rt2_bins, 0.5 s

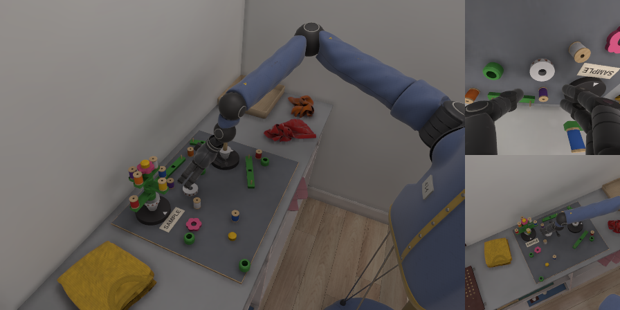R 880 -236 94, 50 1 -86, 13 99 9, 70, tips 0 -47 177, 15 46 178, -15 45 178. Base. Camera 594 651 987, 10 -75 -65, -98 -17 4

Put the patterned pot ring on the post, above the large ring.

0 128 130 115 128 128 125 137 128 128 128 128 128 128 128 128 128 128 128 128
